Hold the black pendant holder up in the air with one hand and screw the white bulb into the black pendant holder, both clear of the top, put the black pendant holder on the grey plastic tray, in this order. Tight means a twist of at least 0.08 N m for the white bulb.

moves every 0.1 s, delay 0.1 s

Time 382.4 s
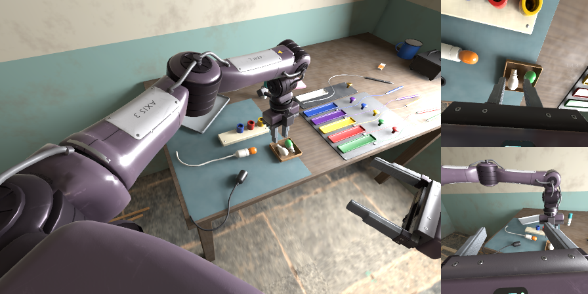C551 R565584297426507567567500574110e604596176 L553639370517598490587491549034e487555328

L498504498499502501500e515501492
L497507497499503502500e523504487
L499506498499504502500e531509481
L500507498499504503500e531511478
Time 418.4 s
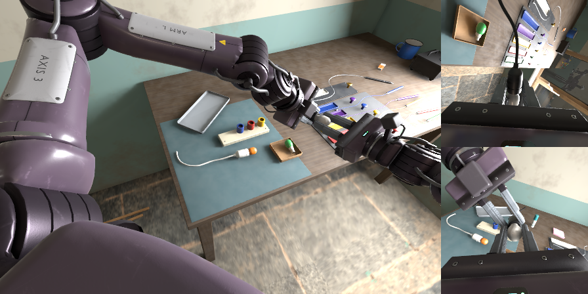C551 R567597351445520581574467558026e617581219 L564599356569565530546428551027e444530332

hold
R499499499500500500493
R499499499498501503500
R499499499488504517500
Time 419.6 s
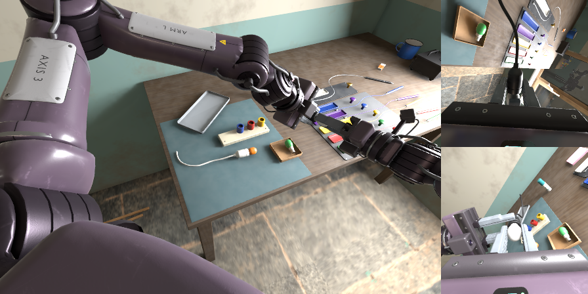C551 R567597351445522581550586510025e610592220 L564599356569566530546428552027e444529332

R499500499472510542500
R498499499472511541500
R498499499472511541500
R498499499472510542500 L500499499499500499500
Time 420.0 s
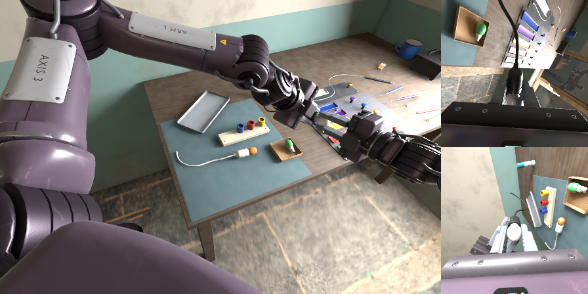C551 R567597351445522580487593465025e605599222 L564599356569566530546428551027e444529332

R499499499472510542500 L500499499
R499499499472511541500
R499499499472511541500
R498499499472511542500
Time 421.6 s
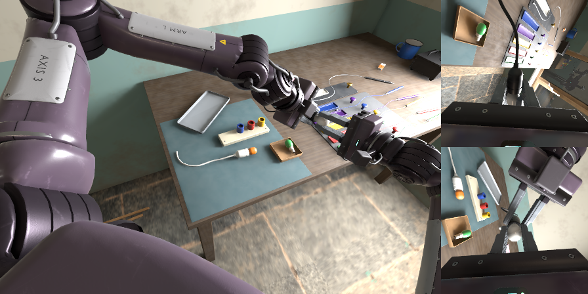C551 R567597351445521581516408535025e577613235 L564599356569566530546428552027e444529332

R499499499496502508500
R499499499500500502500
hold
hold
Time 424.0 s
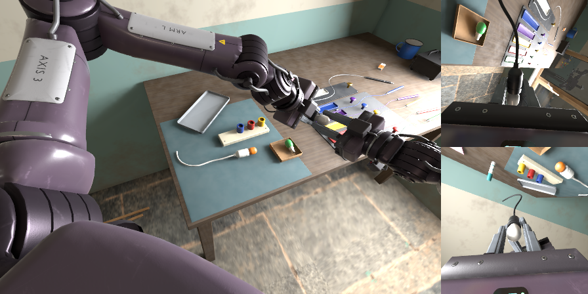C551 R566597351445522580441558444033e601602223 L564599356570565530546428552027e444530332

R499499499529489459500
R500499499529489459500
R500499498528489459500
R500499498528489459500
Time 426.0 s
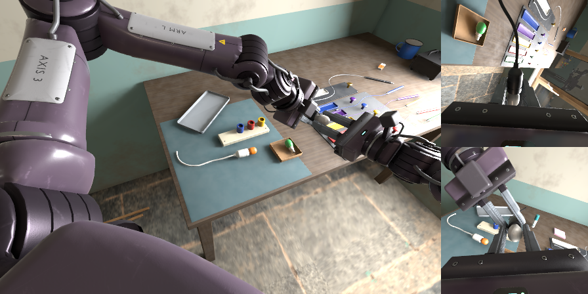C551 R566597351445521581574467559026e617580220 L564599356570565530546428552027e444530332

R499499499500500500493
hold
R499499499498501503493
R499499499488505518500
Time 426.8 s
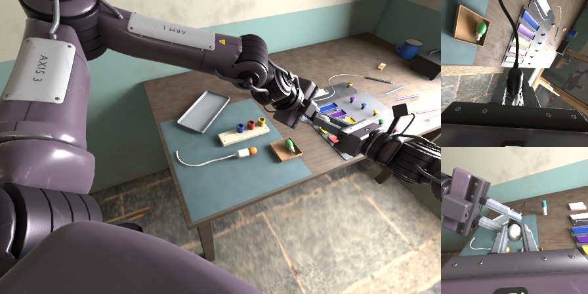C551 R566597352445521581581537545025e614587220 L564599356569566530546428552027e444530332

R499499499471511541500
R498500499472511542500
R498500499472511542500
R499499499472510541500
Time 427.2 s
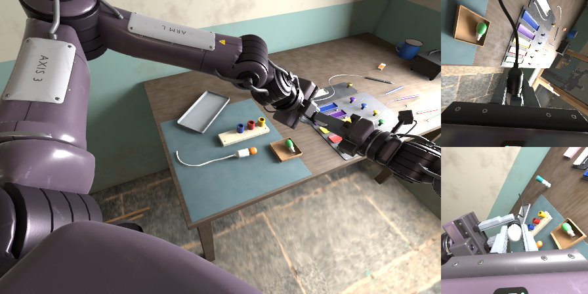C551 R566597352446522581543590504025e610593221 L564599356569566530546428552027e444530332

R499499499472510541500
R498499499472511542500
R498499499472511542500
R498499499472511541500
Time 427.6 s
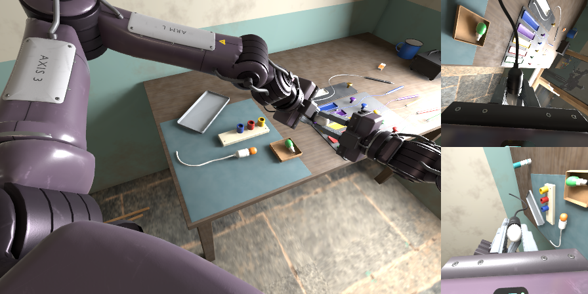C551 R566597352445523580479589460025e605599222 L564599356569566530546428551027e444529332

R498499499472511541500
R499499499472511541500
R499498499473511541500
R499498499473511542500
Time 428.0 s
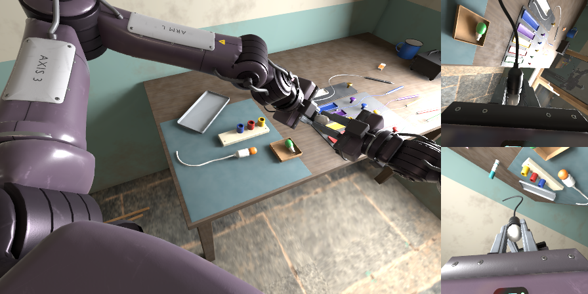C551 R566597352445523580428535440025e598604225 L564599356570565530546428551027e444530332

R498499499472511542500
R498499499472511541500
R499498499472511541500
R499498499472511542500
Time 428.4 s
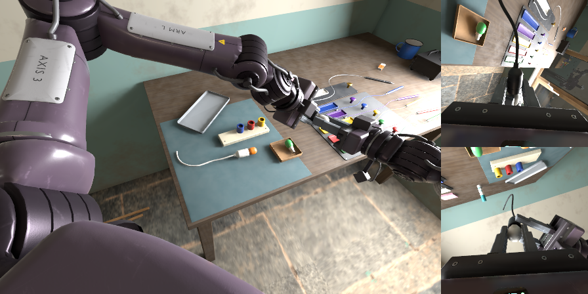C551 R566597352444522580420460455025e591608228 L564599356570565530546428552027e444530332

R499499499472511542500
R499499499472511541500
R499498499472511541500e481505512
R499498499472511541500
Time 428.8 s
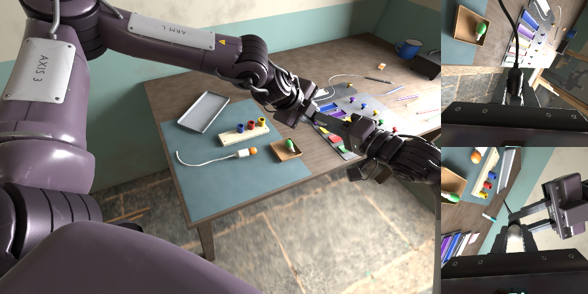C551 R566597352444522580460408497025e584611232 L564599356570565530546428552027e444530332

R499499500472511542500
R499499500472511542500
R500499499474510539500
R500498499484507525500 L501499499501500499500
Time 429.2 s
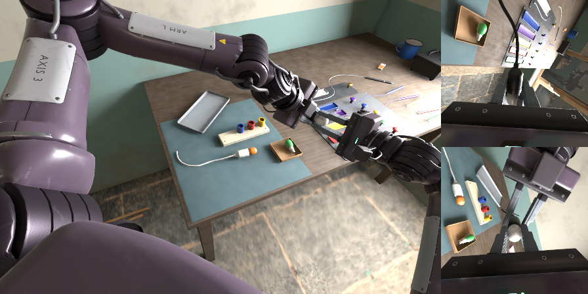C551 R566597352444521580522410539026e577613235 L564599356569566529546428552027e444529332

hold
hold
hold
hold
R499499499487505519490
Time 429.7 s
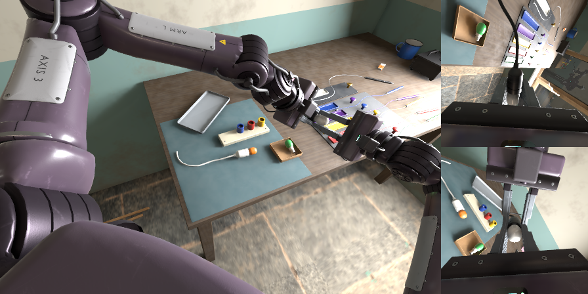C551 R566597352444521580529414542025e576613236 L564599356569566530546428552027e444530332

R499499499477509534500
R499499499484506524490
R500499499495502509490
R500499499499500502490
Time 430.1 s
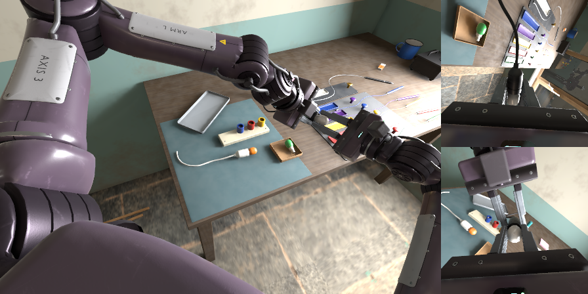C551 R566597352444521580557439555025e573613238 L564599356569566530546428552027e444530332

hold
hold
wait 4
R500499499500501501518
hold
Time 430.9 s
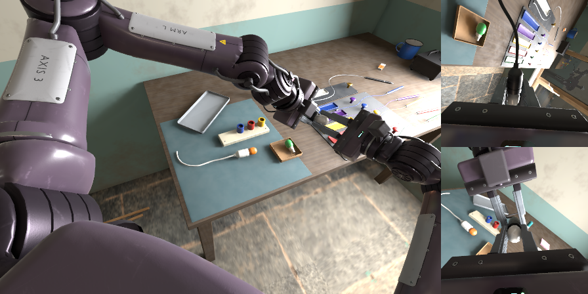C551 R566597352444521580557439555025e573613238 L564599356569566530546428552027e444530332

hold
hold
hold
hold
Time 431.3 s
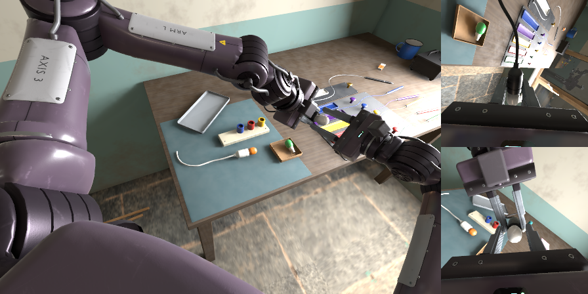C551 R566597352444521581558440555043e572613238 L565599356570565530546428552027e444530332

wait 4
R500500498
hold
R500499498
hold
hold
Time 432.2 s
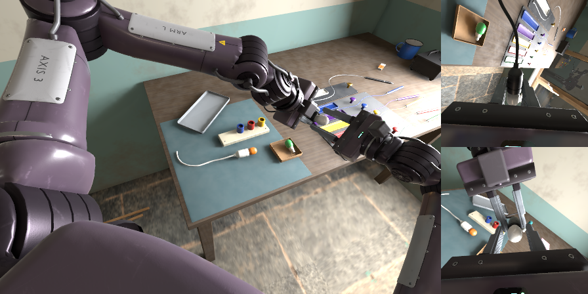C551 R566597352444520581558440555043e572614237 L565599356570565530546428552027e444530332

R503498495 L498500501
R506497489 L495500505
R511495482e514500490 L489501510501502502500
R515493478e523500483 L482502515501505504500
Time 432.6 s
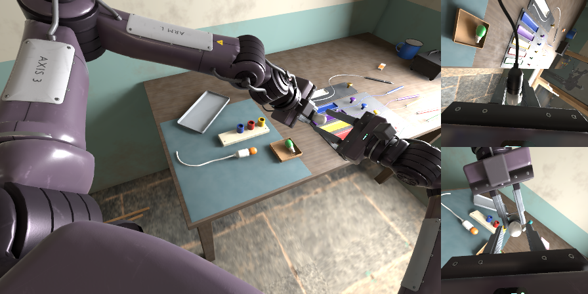C551 R569596348445521581558440555043e575614234 L562600359569566529547428551027e442530332

R516493476e514500489 L475503519502508507500
R515493477e498501501 L470503521503511510500
R510496484e495500504 L466503523503513512500
R505499491 L465504523503514512500
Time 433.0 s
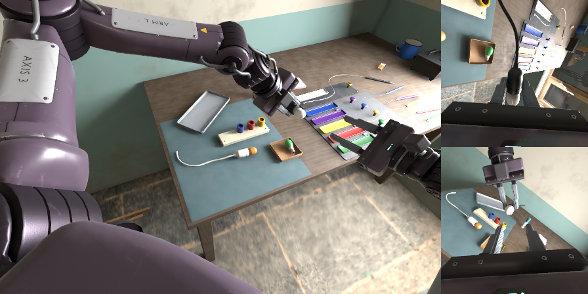C551 R575593339444520581558440555043e577615232 L549601369563574521564434539027e436528330

R503499496 L464504523503514512500e498499499
L464504522503514513500e500503501
L464504522503514513500e504502502
L464505522503514513500e508500502
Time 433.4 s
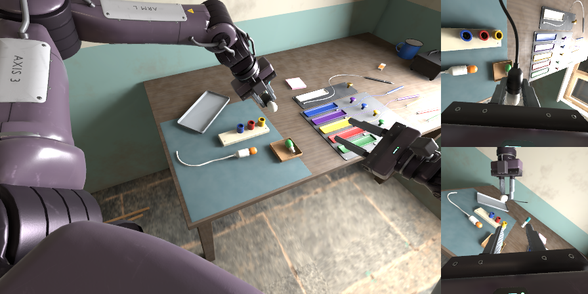C551 R576593338444521581558440555043e577615231 L533604379552585512582447520027e434528330

L464506521504514513500e511500503
L464507521504514513500e514499503
L465507520503514512500e517500504
L465507520503514512500e518504505
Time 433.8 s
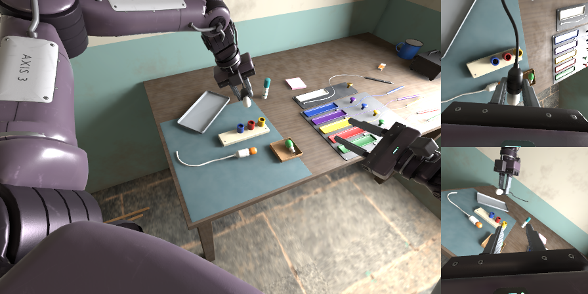C551 R576593338444521581558440555043e577615231 L517607389537593506593463498027e438528331

L466509520504515513500e521506506
L467509519504515513500e524507506
L468510517504514513500e524506505
L469511516503514513500e527506504
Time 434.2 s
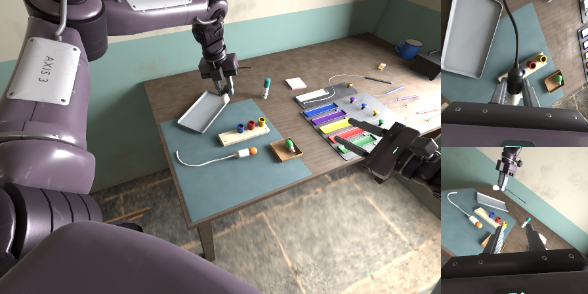C551 R576593338444521581558440555043e577615231 L502612398520598505595482476027e446530332

L471511516504514512500
L472512515504514512500
L474512514504514513500e525511503
L476514513504514513500e525518504
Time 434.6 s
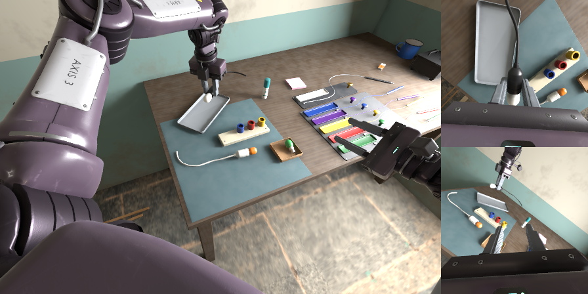C551 R576593338444521581558440555043e577615231 L489617406502600507589501455027e455533334

L477517512503514512500e521519503
L479519511503514512500e519519502
L481525509503512510500e516524502
L483530508503509508500e513530502
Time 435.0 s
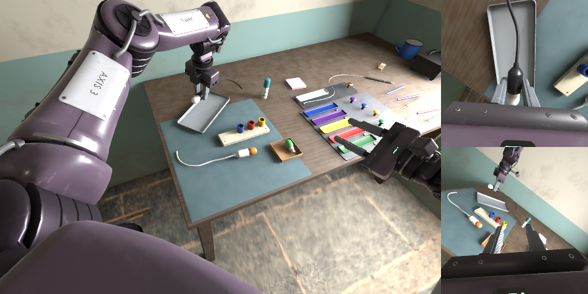C551 R576593338444521581558440555043e577615231 L480627412487598512576518438027e461541335

L487530506502505505500e513529502
L492525502501502502500e512525499
L497514499e510520499
R500499498 L498505497
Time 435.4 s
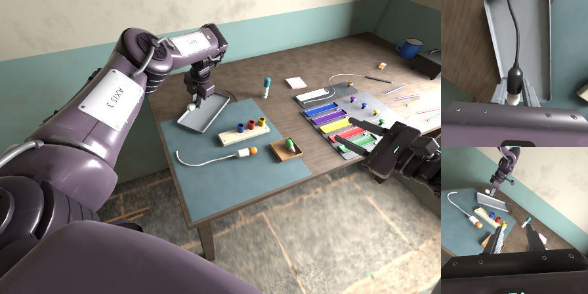C551 R576593338444521581558440555043e577615231 L476638414483597515572523434027e464551335

hold
hold
L500498497
hold
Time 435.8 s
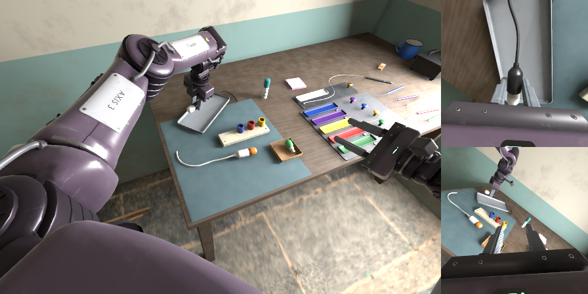C551 R576593338444521581558440555043e577615231 L476639415483597515572523434027e464551335

hold
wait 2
L499498496
L500498494
L500498494
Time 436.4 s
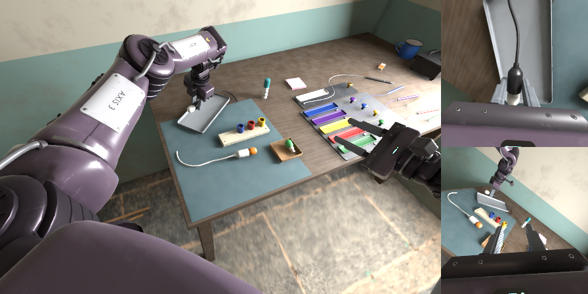C551 R576593338444521581558440555043e577615231 L476639414483597515572523434027e463551335

hold
hold
L499504497
L499510497
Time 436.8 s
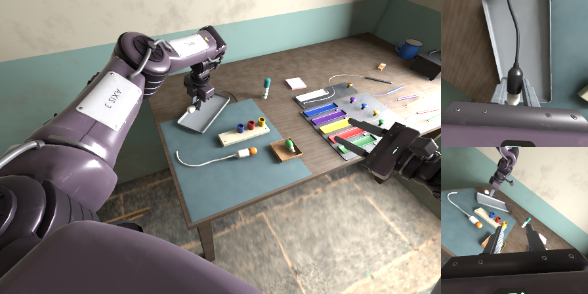C551 R576593338444521581558440555043e577615231 L476639414483597515572523435027e463551335

L500516497
L500518497
L500515497
L500510497
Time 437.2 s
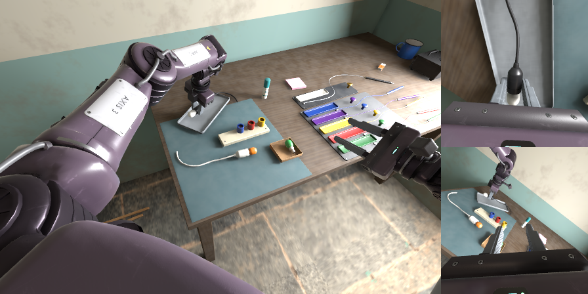C551 R576593338444521581558440555043e577615231 L476646414483597515572522434027e466557334

L500507496
L499504496
hold
L499499497
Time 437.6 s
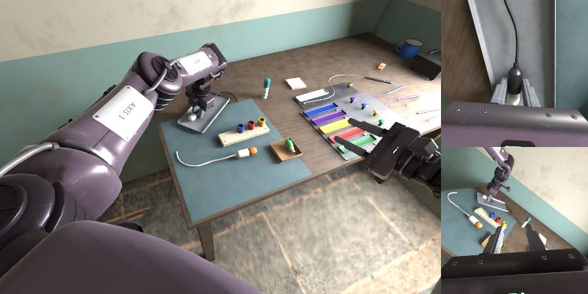C551 R576593338444521581558440555043e577615231 L476650414483597515572523434027e467559334

hold
hold
L499499496500500500510
L499499496500500500506
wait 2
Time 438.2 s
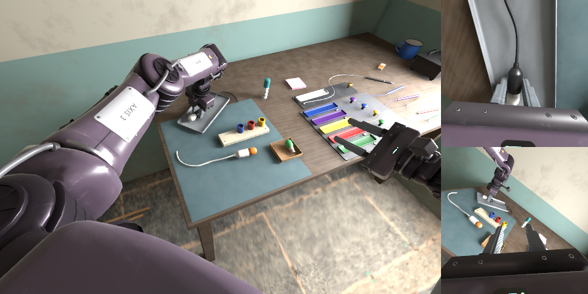C551 R576593338444521581558440555043e577615231 L476650414483597515572522434027e468559334

hold
hold
L500497496
L501493496
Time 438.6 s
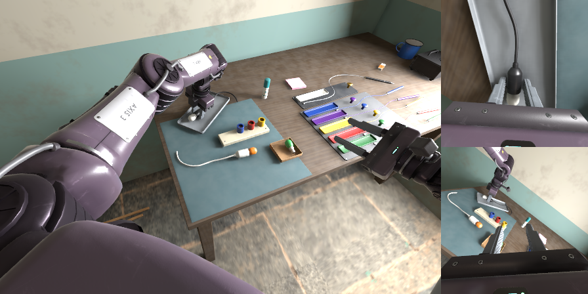C551 R576593338444521581558440555043e577615231 L476650414483597515572522434033e467559334

L501487495
L502476493
L502465492
L503458493
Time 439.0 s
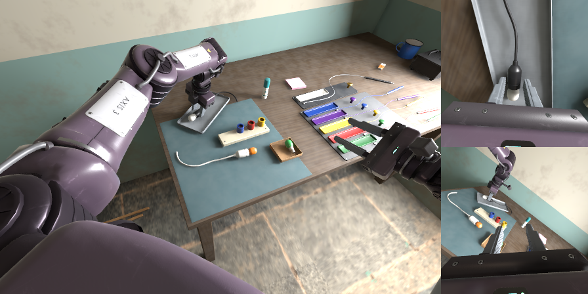C551 R576593338444521581558440555043e577615231 L477642413483597515572523434033e462550335

L503458494
L502467495
L501478496
L500489496
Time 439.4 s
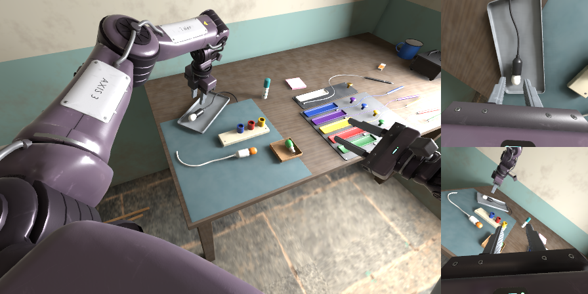C551 R576593338444520581558440555043e577615231 L478627412483597515572523434033e459542335

hold
hold
hold
hold
L500499498
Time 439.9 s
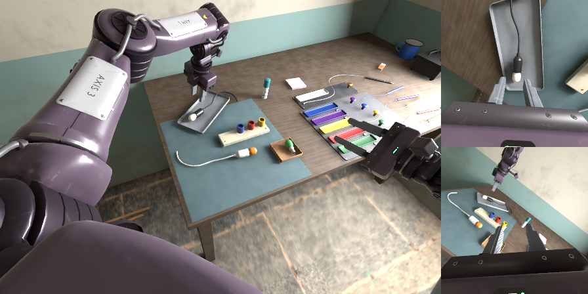C551 R576593338444521581558440555043e577615231 L478625411483597515572522434033e459542335

L501499498
L501500498
hold
hold
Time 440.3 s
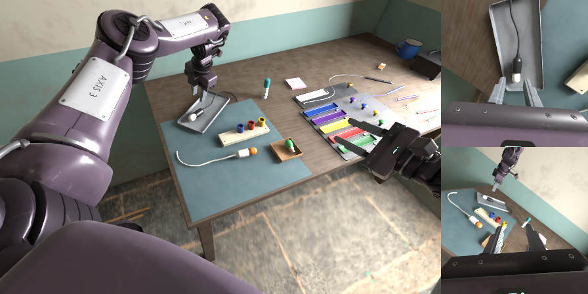C551 R576593338444521581558440555043e577615231 L479625412483597515572522434033e460542335

hold
hold
hold
hold
